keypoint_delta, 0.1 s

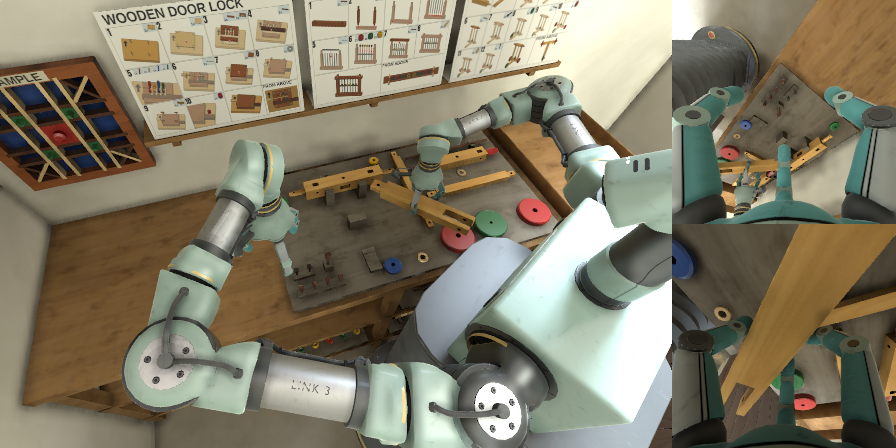R 282 834 660, 8 100 -4, 56 -1 83, 55, tips 0 -46 147, 22 20 144, -24 20 145. L -116 615 356, 0 100 0, -100 0 4, 100, tips 0 58 147, 50 -29 147, -50 -29 147. Base. Camera 1780, 1 83 56, 100 -2 0

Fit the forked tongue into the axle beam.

R444507469494501523498500481t500521496i494486496m504487497 L500500500495500500504500499t500501500i500500500m500500500 B500500500
